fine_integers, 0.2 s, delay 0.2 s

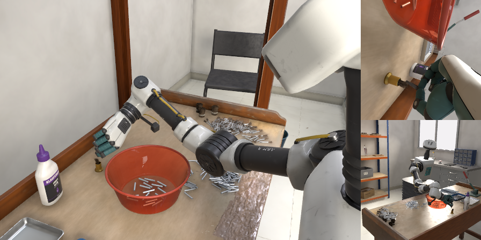R 707 -284 70, 72 41 -56, -51 86 -3, 0, tips 18 37 106, 19 52 107, 7 43 67, -10 41 60, -21 40 54. Camera 179 319 600, 34 -81 -48, -92 -40 3
70690,-28416,7008,-5933,20981,2712,0,1776,3743,10598,1921,5179,10723,675,4348,6738,-1017,4130,6031,-2118,4009,5449

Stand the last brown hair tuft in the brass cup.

70839,-28087,6132,-6723,19016,3241,14,1776,3933,10502,2011,4906,10543,669,4349,6750,-1032,4150,6033,-2066,4000,5452
